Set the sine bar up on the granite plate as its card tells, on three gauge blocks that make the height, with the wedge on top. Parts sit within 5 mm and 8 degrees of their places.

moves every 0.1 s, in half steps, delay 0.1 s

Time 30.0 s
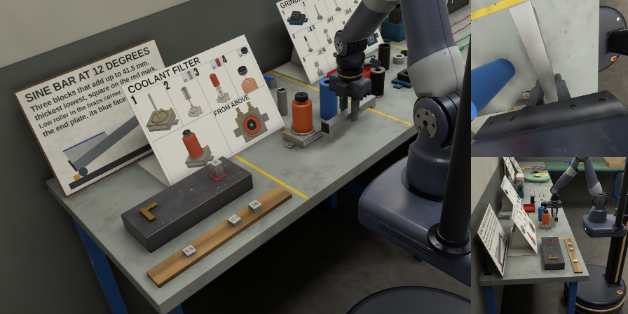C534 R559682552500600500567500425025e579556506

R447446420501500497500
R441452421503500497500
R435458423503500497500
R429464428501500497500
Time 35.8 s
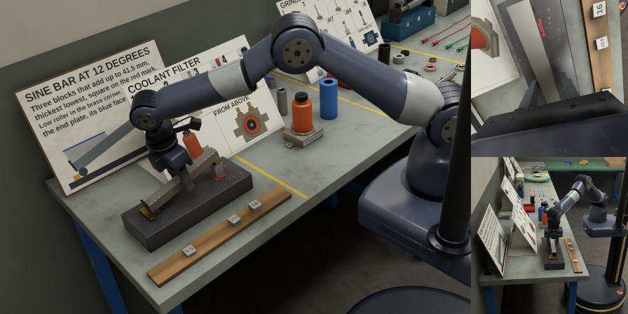C534 R447675483514598513564501423044e518590473

R503486501
R505470502
R514448514
R525434529
R542430554
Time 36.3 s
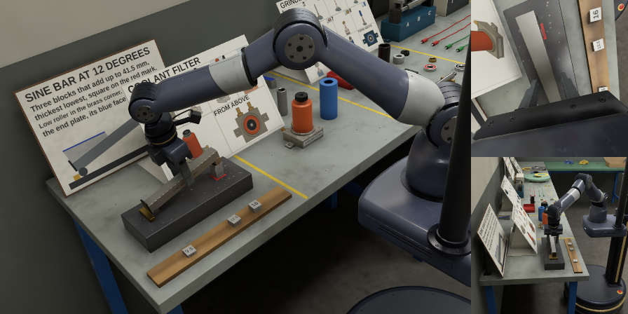C534 R448669485514598513564501423044e520587474

R559436575
R571448587
R575464592
R576476594498504501500
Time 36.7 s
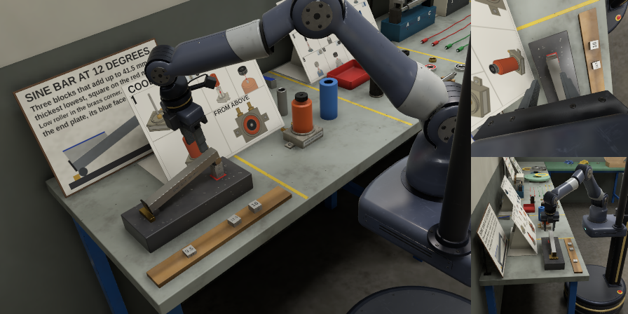C534 R459656500514598513564501423044e531574480

R578480593498508501500
R579484591497516503500
R579486591495524509500
R581488590494532511500
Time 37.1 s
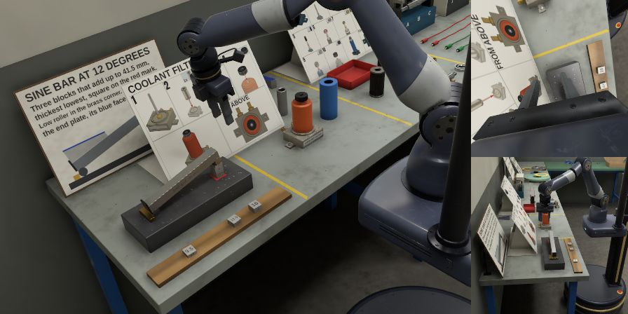C534 R476652520513599510559500419044e543566489

R582486587494538511500
R582486587495542513500
R582484587495544515500
R581484590496546517500
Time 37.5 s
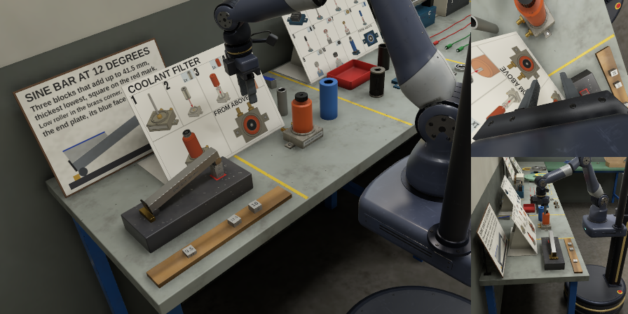C534 R493650539505600502535500406044e555560496

R578486593497550519500
R569490599499552518500
R558494604501552519500
R545500613504552520500
